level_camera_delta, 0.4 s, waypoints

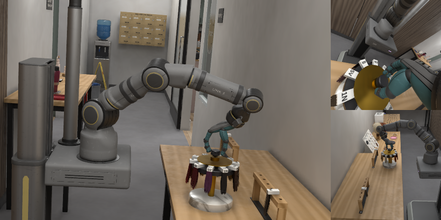R 201 406 1423, 0 100 0, -82 0 58, 39, tips 12 13 104, 18 65 105, 4 65 105. Base. Camera 594, 2 19 98, 100 -8 0

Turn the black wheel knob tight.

R499500500500490500501t500500500i500500500m500500500 B500500500
